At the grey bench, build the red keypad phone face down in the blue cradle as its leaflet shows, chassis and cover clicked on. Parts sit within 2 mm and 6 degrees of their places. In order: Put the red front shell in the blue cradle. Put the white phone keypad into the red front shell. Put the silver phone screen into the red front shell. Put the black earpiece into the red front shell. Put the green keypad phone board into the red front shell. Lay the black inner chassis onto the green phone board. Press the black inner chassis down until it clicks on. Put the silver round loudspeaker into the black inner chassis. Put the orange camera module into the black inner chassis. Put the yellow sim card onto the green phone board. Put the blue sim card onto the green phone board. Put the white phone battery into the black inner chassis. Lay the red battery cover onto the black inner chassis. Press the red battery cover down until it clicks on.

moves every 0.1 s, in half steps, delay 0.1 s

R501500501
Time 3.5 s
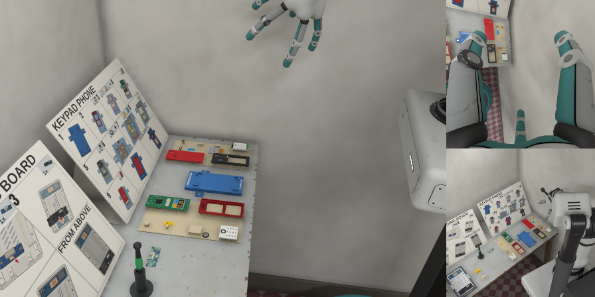C534 R540569483468582548585503552158t500410647i585472647m553573647r447573647l415472647e630469398

Ri502499499l498499499
Ri510497495l490497495
Ri519494490l481494490
Ri518494489l482494489
Ri517495487l483495487
Rl491497492
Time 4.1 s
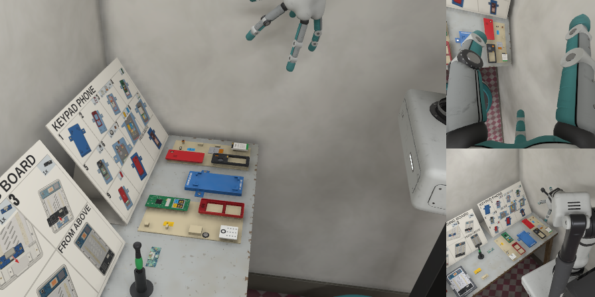C534 R540569483468582548585503552158t500410647i604466637m553573647r447573647l396466637e630469398

Ri509497492l491497492
hold
Ri504498496l496499496
R497502497500494497500t500504500m498497500r502497500
R491508489502482491500t500507500m496494500r504494500
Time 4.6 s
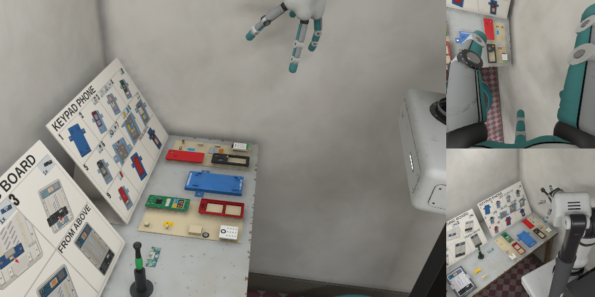C534 R540570483468582547584502554158t500411647i612463630m552572647r448572647l387464629e629469398

R485516481505468486500t500510500m494492500r506492500
R479524473507456480500t500510500m494492500r506492500
R477528469510450477500t500503501i499501501m498497501r502497501l501500501
R477528466510448480500t500515502i496502504m492489502r508489502l504501504
R478528464510448480500t500497499i501500499m499499499r501499499l500499500
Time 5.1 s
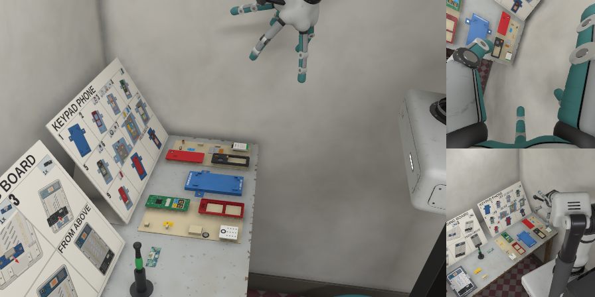C534 R535575476466585541559485580139t500422648i612464630m546563648r454563648l387464629e627468400

R480526466510448480500t500498499m500500499r500500499l499500499
R481526467510448480500t500499499i502499498m500500499r500500499l499500499
R481528467509448481500t500517501i496501503m492488501r508488501l502501502
R483526465510446482500t500500499i501500500m501501499r499501499l499500499
R484526464512446484500
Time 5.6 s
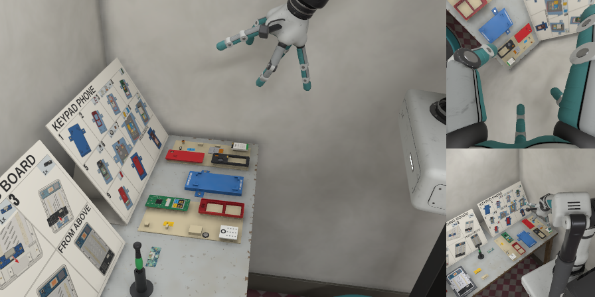C534 R528584465464588531503468595118t500433648i610464631m539554648r461554648l388464630e622468404

R485526463512448484500m505507499r495507499
R487524464512448484500
R487524464511446485500
R488524465511446485500
R488526465512446487500
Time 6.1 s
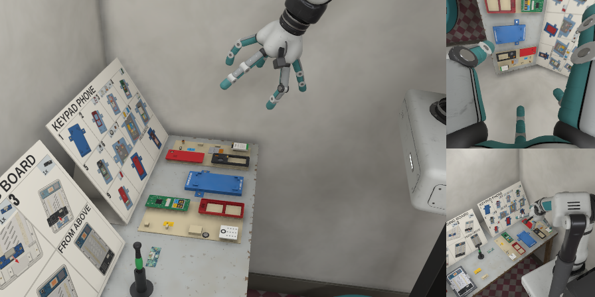C534 R524591454464590523452461578135t500424646i613464629m544561647r456561647l387464629e617468407

R490524464512446489500
R492524464512446489500
R494524465514446488500
R494524465514448488500
R495524463512448489500
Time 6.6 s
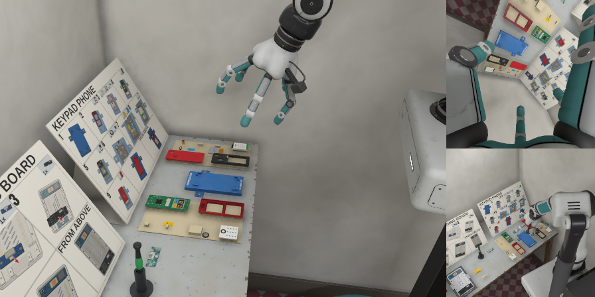C534 R521598444464592516416460538135t500424646i613464629m544561647r456561647l387464629e611468408

R497520468510454492500
R499514477508464494500
R501508487504478496500
hold
hold
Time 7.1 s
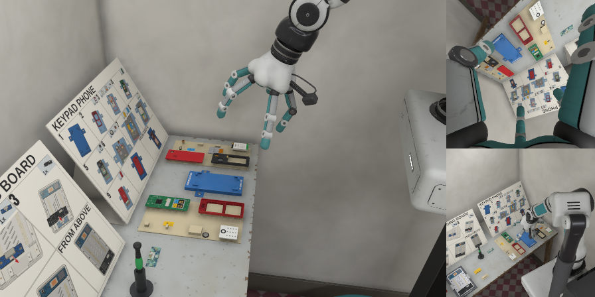C534 R521602438465593512407464511135t500424646i613464629m544561647r456561647l387464629e608469409

R501498501
hold
hold
R503498503
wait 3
R501502501
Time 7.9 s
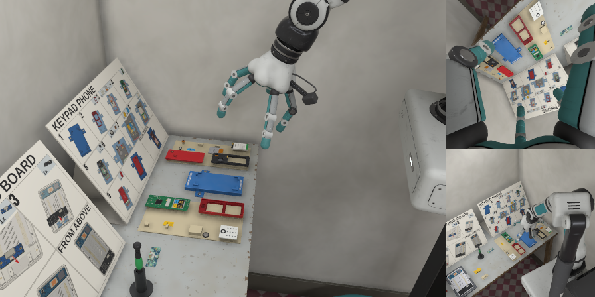C534 R521602438465593512407464511135t500424646i613464629m544561647r456561647l387464629e608469409

R501510501e501512499
R501524501e504528498
R501536501e504540498
R501544501e499544501
R501552501e492544503
